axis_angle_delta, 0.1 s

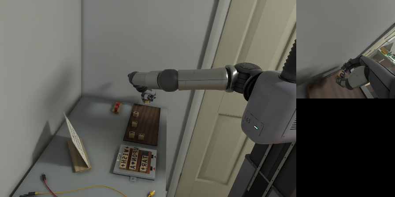R 293 -580 859, -2 -25 -97, -99 -9 5, 21, tips 13 22 105, 20 56 105, 5 55 106, -9 35 47. Base. Camera 681 500 1495, -30 -82 -48, -95 27 14

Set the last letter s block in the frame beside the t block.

position: 0.5 1.8 0.6; rotation: 0.01 0.00 1.00 10.5; gripper: 0.6; thumb: 0.1 0.8 -0.2; index: 0.0 -0.3 -0.1; middle: 0.0 -0.5 -0.2; ring: 0.0 0.0 0.1
base: 0.0 0.0 0.0
